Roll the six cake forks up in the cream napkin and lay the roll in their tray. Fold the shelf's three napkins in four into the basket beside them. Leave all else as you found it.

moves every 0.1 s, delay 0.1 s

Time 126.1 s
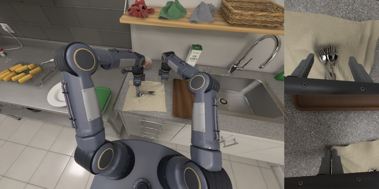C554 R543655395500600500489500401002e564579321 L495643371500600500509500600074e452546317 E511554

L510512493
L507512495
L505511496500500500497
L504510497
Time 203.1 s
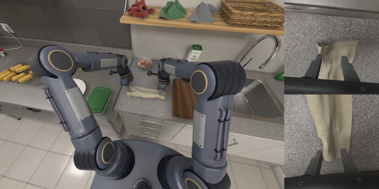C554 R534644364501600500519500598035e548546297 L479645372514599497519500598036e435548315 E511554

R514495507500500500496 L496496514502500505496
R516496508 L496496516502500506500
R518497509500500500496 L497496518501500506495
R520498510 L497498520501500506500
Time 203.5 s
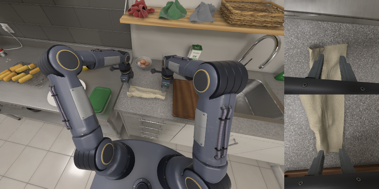C554 R540643367500600500519500598027e550547298 L477643379506600499519500598028e438550318 E511554

R519499510 L497499519501500505500
R513499506 L497499512501500503500
hold
L500498499
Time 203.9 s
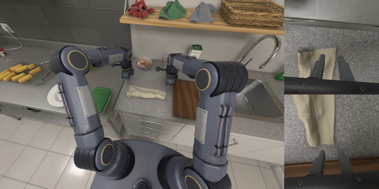C554 R546642371500600499519501598027e553549300 L476643386500600500519500598027e442553322 E511554

hold
R500501499 L501500499
R498508499 L501508500
R496515499500500500497 L501515501500500501497
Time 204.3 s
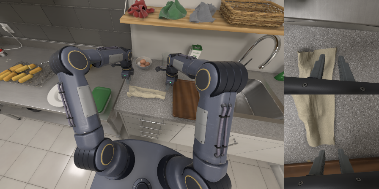C554 R546643371501600500519500598027e553549300 L476643386500600500519500598027e442553322 E511554

R496518499 L501518501
R497517498 L502516501
R498514498 L502514500
R498512498 L501512500
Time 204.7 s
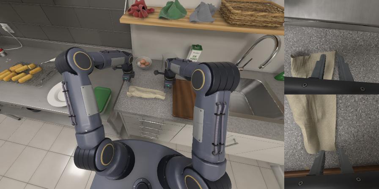C554 R544650370501600499519501598025e552552303 L477650387500600500519500598024e443555325 E511554

R499511499 L501511499
R500510499 L501509499
R501508499 L500508499
R500507499 L500508499
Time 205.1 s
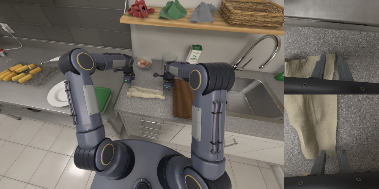C554 R544655370501600499519501598024e551554305 L477655387500600500519500598024e444557327 E511554

R500506499 L500506499
R500505499501500501496 L500504499500500500496
R500502498 L500502498
R500501497500500500500 L499502497
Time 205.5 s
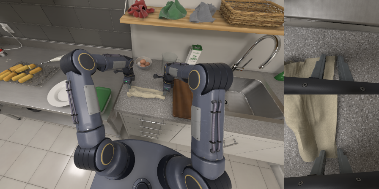C554 R544657371500600500519500598023e551555306 L477657387500600500519500598024e444559328 E511554

R500501497500500500496 L499502497
R500500496 L499502496
R500501496500500500496 L500502496500500500496
L499502496
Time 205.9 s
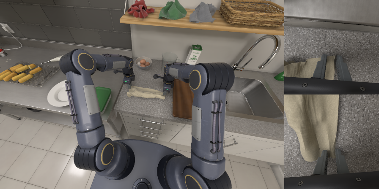C554 R544657370500600500519500598012e551554305 L477657386500600500519500598017e443558328 E511554

R500501497500500500497 L499502497500500500496
R500501497 L499502496
R500500497500500500497 L500502497501500500497
R500500496 L499502496
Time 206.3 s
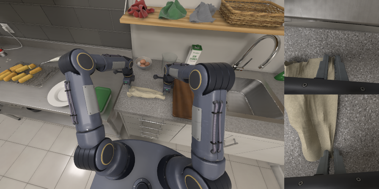C554 R544657369500600500519500598003e551554305 L477657385500600500519500598009e443558328 E511554

R500501497500500500497 L500502497500500500497
R500501497 L499502496
R500501497 L500502497500500500497
R500501497499500500506
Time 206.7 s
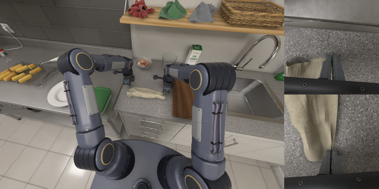C554 R544657368500600500519500598002e551553304 L476657385500600500519500598002e443557327 E511554

R500501498
R500501499500500500500 L500502498500500500506
hold
hold
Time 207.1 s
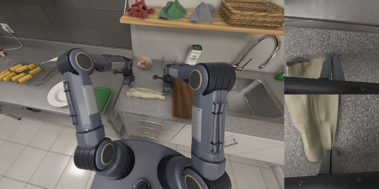C554 R543657368500600500519500598002e551553305 L476657385500600501519499598002e443557327 E511554

hold
hold
R501496498 L500496498
R501491497 L500490497
R500487497 L500485496
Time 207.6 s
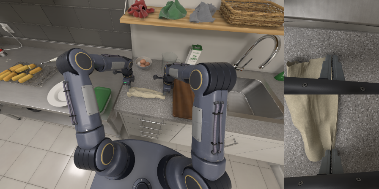C554 R544656368500600500519500598002e551553304 L476657384500600500519499598002e443557326 E511554

R500486496 L499484495
R500486495e505495495 L499484494
R500487495 L499484493
R500488494 L500483493
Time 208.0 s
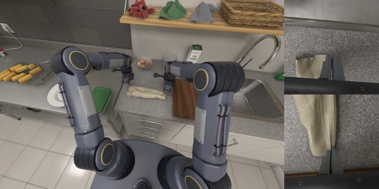C554 R543651367500600500519500598002e552550301 L476650383500600501519499598002e442554323 E511554

R499487494 L499482493
R499486492 L498481491
R499486491 L498480488
R498485488 L498478485499500501500
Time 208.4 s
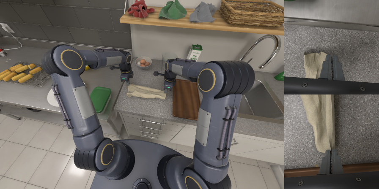C554 R543645364500600500519500598002e553547298 L475643380501600501519499598002e440550318 E511554

R498484487500499500500 L498477483499499501500
R497485485 L497478480500499500500
R497487484 L496480478
R497490483 L496485478
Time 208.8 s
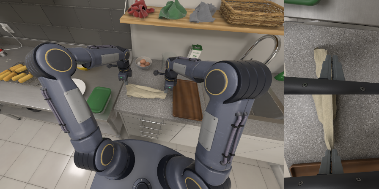C554 R542639359500600500518500598002e554542292 L474634372500600500518500598002e438544311 E511554

R498494484499499500500 L497490479499499500500
R497497484 L497496479
R497501484500499500500 L496500478500499500500
R497503483500499500500 L496503476
